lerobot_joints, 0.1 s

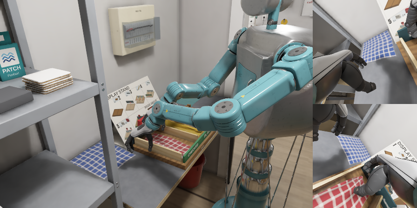R joints 34 2 -42 86 -6 -85 51, 523 -51 136, 0 0 -100, 99 -17 0, 62, tips 15 8 124, 21 85 125, 4 85 125. L joints 66 25 -83 75 37 -56 57, 588 116 135, 0 0 -100, -99 12 0, 62, tips 15 -8 124, 21 -85 125, 4 -86 126. Torso joints 418. Base. Camera 521 971 742, -1 -91 -42, -100 3 -4
{"right_j1.pos": 34.4, "right_j2.pos": 2.1, "right_j3.pos": -42.1, "right_j4.pos": 86.4, "right_j5.pos": -6.3, "right_j6.pos": -84.9, "right_j7.pos": 50.8, "right_grip.pos": 64, "right_thumb_x.pos": 15.1, "right_thumb_y.pos": 8.4, "right_thumb_z.pos": 124.3, "right_index_x.pos": 21.0, "right_index_y.pos": 85.1, "right_index_z.pos": 125.1, "right_middle_x.pos": 3.9, "right_middle_y.pos": 85.4, "right_middle_z.pos": 125.1, "left_j1.pos": 66.4, "left_j2.pos": 24.5, "left_j3.pos": -83.4, "left_j4.pos": 75.5, "left_j5.pos": 36.9, "left_j6.pos": -55.6, "left_j7.pos": 57.1, "left_grip.pos": 65, "left_thumb_x.pos": 15.0, "left_thumb_y.pos": -8.4, "left_thumb_z.pos": 124.1, "left_index_x.pos": 21.1, "left_index_y.pos": -85.2, "left_index_z.pos": 125.3, "left_middle_x.pos": 4.3, "left_middle_y.pos": -85.5, "left_middle_z.pos": 125.7, "t1.pos": 417.6, "forward.pos": 0.0, "left.pos": 0.0, "turn_left.pos": 0.0}

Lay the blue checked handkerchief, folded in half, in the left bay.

{"right_j1.pos": 34.4, "right_j2.pos": 2.1, "right_j3.pos": -42.1, "right_j4.pos": 86.4, "right_j5.pos": -6.3, "right_j6.pos": -85.0, "right_j7.pos": 50.8, "right_grip.pos": 65, "right_thumb_x.pos": 15.0, "right_thumb_y.pos": 8.0, "right_thumb_z.pos": 124.3, "right_index_x.pos": 21.0, "right_index_y.pos": 84.9, "right_index_z.pos": 125.1, "right_middle_x.pos": 3.9, "right_middle_y.pos": 85.4, "right_middle_z.pos": 125.0, "left_j1.pos": 66.4, "left_j2.pos": 24.5, "left_j3.pos": -83.4, "left_j4.pos": 75.5, "left_j5.pos": 36.8, "left_j6.pos": -55.6, "left_j7.pos": 57.1, "left_grip.pos": 65, "left_thumb_x.pos": 15.0, "left_thumb_y.pos": -9.0, "left_thumb_z.pos": 124.3, "left_index_x.pos": 21.2, "left_index_y.pos": -85.6, "left_index_z.pos": 125.3, "left_middle_x.pos": 4.2, "left_middle_y.pos": -85.3, "left_middle_z.pos": 125.7, "t1.pos": 417.6, "forward.pos": 37.3, "left.pos": 42.3, "turn_left.pos": -3.5}
